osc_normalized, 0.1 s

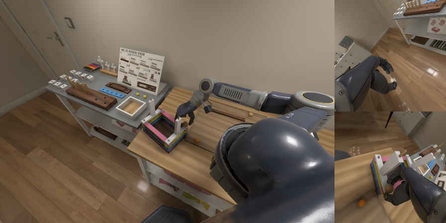R 386 -361 123, -13 -9 -99, 54 83 -14, 29, tips 15 25 124, 24 69 125, 6 69 125, -10 41 65, -21 39 59. L 385 410 251, 0 0 -100, -99 -17 0, 32, tips 15 -23 124, 23 -70 125, 7 -70 125, -10 -40 66, -22 -39 59. Base. Head -34 46. Camera 98 -45 651, 57 -39 -72, -56 -83 0

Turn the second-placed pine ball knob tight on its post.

[0.003, -0.001, 0.001, -0.004, -0.004, 0.003, 0.55, 0.000, 0.013, 0.000, 0.000, -0.012, 0.000, 0.003, -0.016, 0.000, 0.000, 0.000, 0.000, 0.000, 0.000, 0.000, 0.000, 0.000, 0.000, 0.000, 0.000, 0.000, 0.33, 0.000, 0.000, 0.000, 0.000, 0.000, 0.000, 0.000, 0.000, 0.000, 0.000, 0.000, 0.000, 0.000, 0.000, 0.000, 0.000, 0.000, 0.000, 0.000, 0.000]
